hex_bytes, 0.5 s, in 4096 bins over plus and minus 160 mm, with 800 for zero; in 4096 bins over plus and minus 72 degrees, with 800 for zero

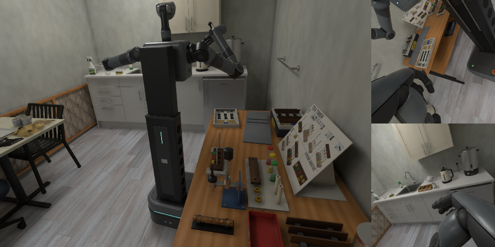R 126 115 1856, -80 55 22, 28 2 96, 96, tips 17 -13 122, 29 106 123, 6 107 125, -18 107 121. L -250 350 1866, 8 94 33, -76 -15 63, 25, tips 18 -18 107, 27 -75 109, 6 -44 75, -13 -40 67. Base. Camera 662, -3 41 91, 100 6 0

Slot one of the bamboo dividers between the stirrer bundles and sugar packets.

800800800800800800000800800800800800800800800800800800800800800800800800800BCD800800800800800800800800800800800800185800800
